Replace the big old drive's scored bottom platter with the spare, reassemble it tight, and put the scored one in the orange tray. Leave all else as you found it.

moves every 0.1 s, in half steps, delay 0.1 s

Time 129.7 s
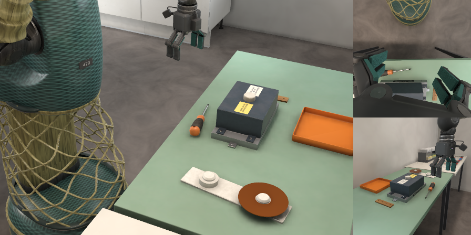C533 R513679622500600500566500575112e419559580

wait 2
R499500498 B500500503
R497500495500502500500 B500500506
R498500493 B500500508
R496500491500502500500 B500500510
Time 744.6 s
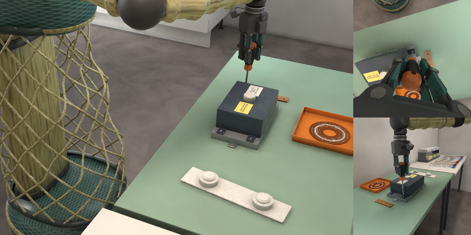C533 R566677618501600500582499557030e482606533

R500496500500488500500e500502500
R496476501502492500500
R488458497508504500500
R465452485523526500500e450506444
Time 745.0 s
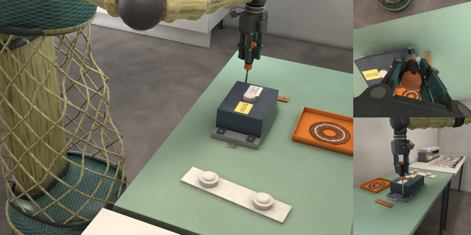C533 R566676618500600501579499561030e482605532

R435462471539546500500e408534408
R418486448543558503500e377550392
R410510434540560506500e363550397
R409530427537558509500e351550404
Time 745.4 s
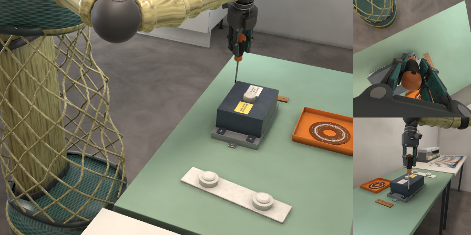C533 R554668612505597523593488533030e464610516

R413542426536554511500e351548421
R419556430538552514500e349552435
R428564434536548513500e358546449
R450564454527534509500e400536472
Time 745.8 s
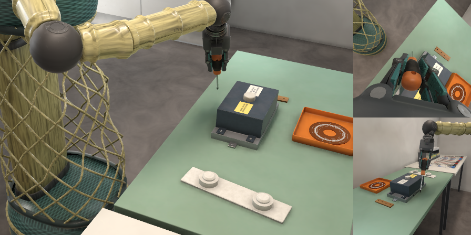C533 R535677597512588545599492489030e432620498

R474556479515518506500e447530491
R493544496505508503500
R500536502
R500520500
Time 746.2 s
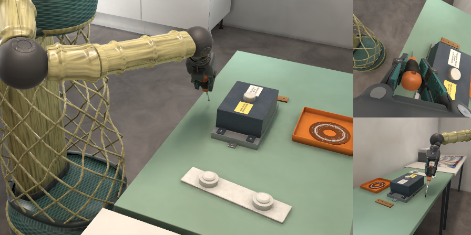C533 R528689590517582555596500471030e417627495

hold
hold
hold
hold
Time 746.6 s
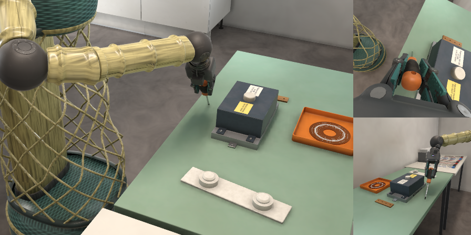C533 R528692590517582554596500471030e417628495

hold
R499498504500500500505
hold
R496506491491498502500
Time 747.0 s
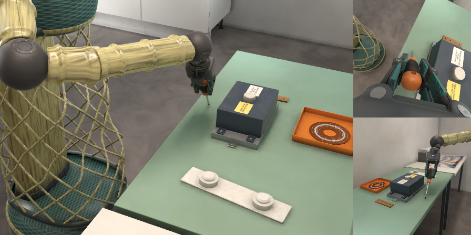C533 R528692590517582554596500471030e417628495

R493520478482498506500
R491528471478500507500
R493530471478502507500e512496503
R492532473478500507500
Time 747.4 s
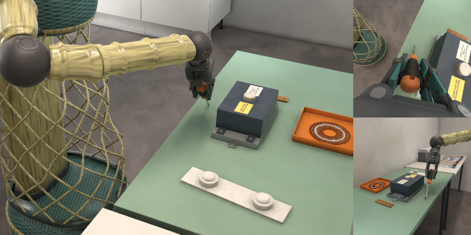C533 R526695586514588546596500472031e419625495

R492534475476500506500
R493534478476500506500
R495534480476500506500
R496538483478500507500e526504511
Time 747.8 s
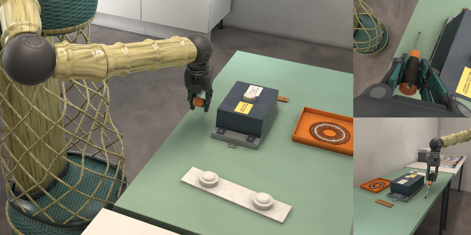C533 R525703580510595530596499472031e422625496

R495540486478500507500e528510513
R495540488478500507500e530508514
R497538489476500506500e533508517
R498538493476500506500
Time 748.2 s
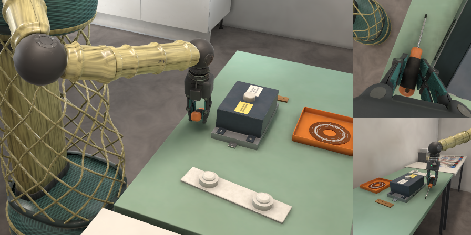C533 R524711577505599514596499472031e428626498

R499536496478500507500
R500524500486500505500
R500508500496500501521
hold
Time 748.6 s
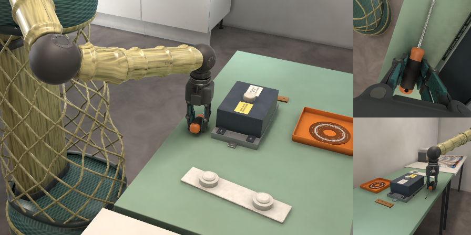C533 R523719576500600500596500472031e434627501

hold
hold
hold
hold
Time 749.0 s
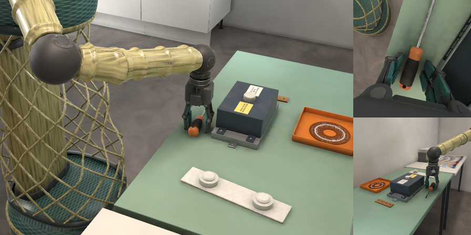C533 R523719575501600500596499472052e434627501

hold
R500482502
R500460502500500502506
R500434502500498502500e498474491
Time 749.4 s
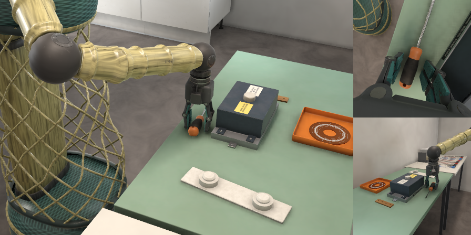C533 R523716576501600500596499472052e434626501

R497416503500496500515e493468488
R493402502500496500500e493458486
R493396502501496502511e495454486
R498402501500498502500e499456489
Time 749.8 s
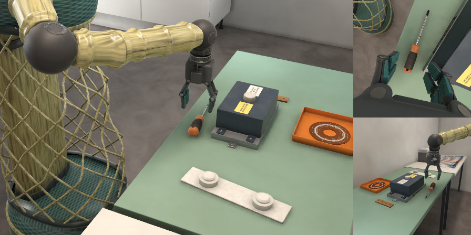C533 R522697576501600500597500474074e433619499

R506412500498502500500e502460492
R506436500500504500500e505470497
R504458499500504500500e504480499
R502480499e502494500
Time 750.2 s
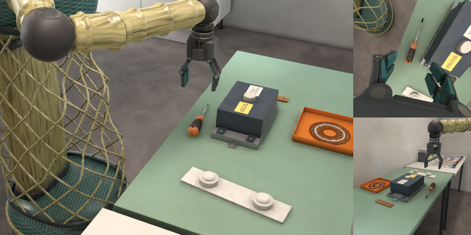C533 R523680576501600500596499473080e433610497

R502494500500502500500e502496500
Re502498500
hold
hold
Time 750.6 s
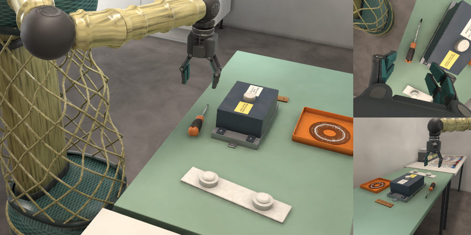C533 R523679576501600500596499472080e433609497

hold
R500500500
hold
hold
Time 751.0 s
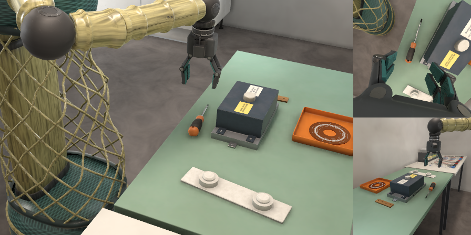C533 R523679576501600500596499472080e433609497

hold
hold
hold
